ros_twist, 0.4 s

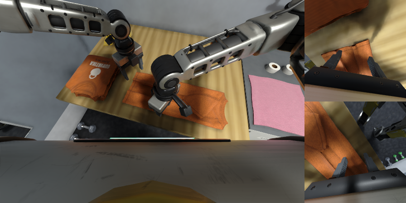R 267 -46 924, -1 -6 -100, -78 62 -3, 50. L 451 87 928, 1 -7 -100, 67 -74 6, 79. Base. Head 0 64. Camera 102 0 1325, 44 0 -90, 0 -100 0

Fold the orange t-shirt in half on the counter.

right_twist: {linear: {x: 0.041, y: 0.102, z: -0.002}, angular: {x: -0.09, y: -0.07, z: -0.72}}
right_gripper: {position: 0.047}
left_twist: {linear: {x: 0.027, y: -0.005, z: 0.002}, angular: {x: -0.08, y: -0.05, z: -0.61}}
left_gripper: {position: 0.070}
cmd_vel: {linear: {x: 0.000, y: 0.000}, angular: {z: 0.000}}
head: {pan: 0.00, tilt: 0.00}
